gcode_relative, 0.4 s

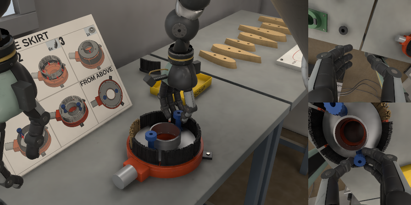R 426 -28 93, -1 0 -100, 88 -48 -1, 24, tips 0 -21 145, 23 14 146, 0 20 147, -23 17 146. L 465 431 268, 0 0 -100, 0 -100 0, 33, tips 0 27 145, 23 -24 147, 0 -24 147, -23 -24 147. Base. Camera 121 671 593, 40 -75 -53, -88 -48 0

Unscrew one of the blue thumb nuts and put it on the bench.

T1 G91 G1 X0.1 Y0.3 Z-0.3 A0.0 B0.1 C23.4 S8.1
T1 M100 (thumb) 0.0 3.3 -1.1
T1 M100 (index) 0.0 -1.3 -0.4
T1 M100 (middle) 0.0 -1.5 -0.2
T1 M100 (ring) 0.0 -1.3 0.0
T2 G91 G1 X0.0 Y0.0 Z0.0 A0.0 B0.0 C0.0 S34.0
